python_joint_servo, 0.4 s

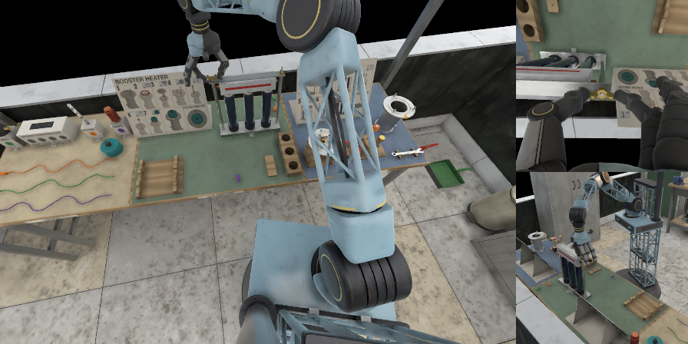R joints -19 51 35 63 -28 74 -54, 736 496 1109, -1 -1 -100, -26 96 -1, 42, tips 0 -33 176, 30 97 174, 0 32 178, -30 105 172. Torso joints 555. Camera 4 212 1687, 47 6 -88, 12 -99 0
arm.servo_j([-0.331, 0.890, 0.613, 1.105, -0.484, 1.294, -0.940])
arm.gripper.move(0.042)
arm.move_thumb(0.000, -0.033, 0.176)
arm.move_index(0.030, 0.097, 0.174)
arm.move_middle(0.000, 0.032, 0.178)
arm.move_ring(-0.030, 0.105, 0.172)
torso.move(0.555)

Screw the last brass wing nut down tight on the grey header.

arm.servo_j([-0.373, 0.867, 0.593, 1.131, -0.458, 1.283, -0.801])
arm.gripper.move(0.043)
arm.move_thumb(0.000, -0.034, 0.176)
arm.move_index(0.030, 0.115, 0.164)
arm.move_ring(-0.030, 0.118, 0.163)
